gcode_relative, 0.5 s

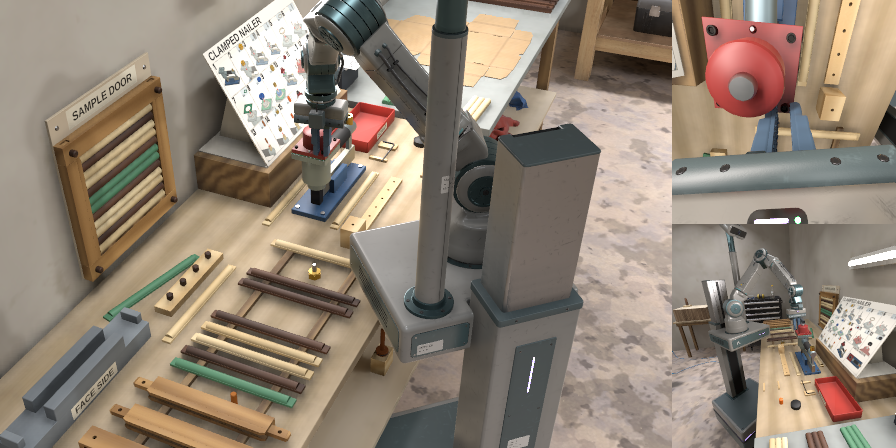R 442 193 192, 0 0 -100, -53 -85 0, 12. Base. Camera -1114 654 1179, 77 -24 -59, -31 -95 -1

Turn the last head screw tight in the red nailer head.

G91 G1 X0.1 Y-4.7 Z-0.3 A0.0 B0.0 C58.9 S12.1
